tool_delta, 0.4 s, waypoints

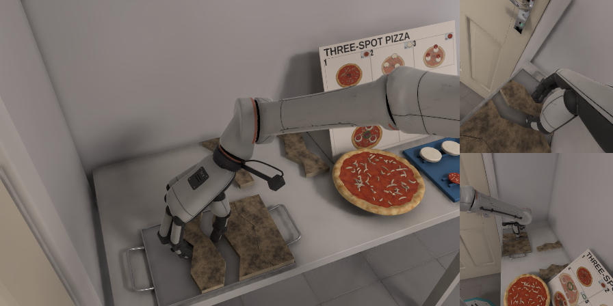R -71 701 487, 0 100 -3, -90 -1 -44, 47, tips 22 34 177, 34 102 178, 10 102 177, -14 61 79, -32 59 72. Base. Camera 726, -1 68 74, 100 1 0

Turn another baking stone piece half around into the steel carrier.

R498500491521500497501t500499500i500500500m500500500r500500501l501499502 B500500500
